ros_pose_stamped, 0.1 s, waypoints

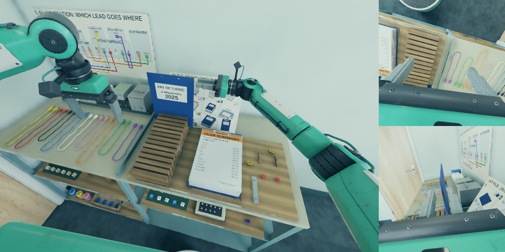R 752 66 330, 9 100 0, 100 -9 0, 25. L 435 324 379, 0 0 -100, 0 100 0, 110. Base. Camera 136 14 679, 70 11 -70, 16 -99 0
right_pose: {position: {x: 0.7516, y: 0.0662, z: 0.3303}, orientation: {x: -0.521, y: -0.476, z: -0.521, w: 0.480}}
right_gripper: {position: 0.0250}
left_pose: {position: {x: 0.4349, y: 0.3238, z: 0.3790}, orientation: {x: 0.000, y: -1.000, z: 0.001, w: 0.001}}
left_gripper: {position: 0.1100}
base: {forward: 0.0000, left: 0.0000, turn_left: 0.000}

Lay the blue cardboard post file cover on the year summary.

right_pose: {position: {x: 0.7528, y: 0.0733, z: 0.3298}, orientation: {x: -0.523, y: -0.474, z: -0.520, w: 0.481}}
left_pose: {position: {x: 0.4351, y: 0.3242, z: 0.3788}, orientation: {x: 0.000, y: -1.000, z: 0.000, w: 0.001}}
base: {forward: 0.0001, left: -0.0001, turn_left: 0.000}
